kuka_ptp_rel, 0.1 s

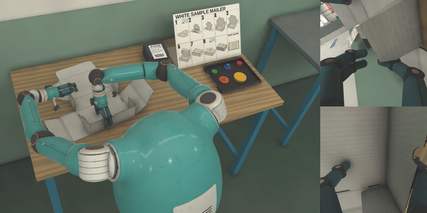R joints 89 25 -71 79 -94 91 72, 445 24 829, -19 1 -98, -98 0 19, 94, tips 0 -56 146, 12 56 146, -12 55 146. L joints 67 31 -26 40 -60 77 57, 629 83 882, 6 -96 -28, 49 27 -83, 18, tips 0 16 135, 12 -19 140, -12 -20 140. Torso joints 451. Base. Camera -516 472 2123, 52 -42 -75, -54 -83 10

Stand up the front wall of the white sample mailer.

R: GRIP(93.5)
L: GRIP(20.1)
L: SET_thumb({thumb_x 0.0, thumb_y 1.6, thumb_z 1.6})
L: SET_index({index_x 0.0, index_y -1.7, index_z 1.0})
L: SET_middle({middle_x 0.0, middle_y -1.7, middle_z 1.0})
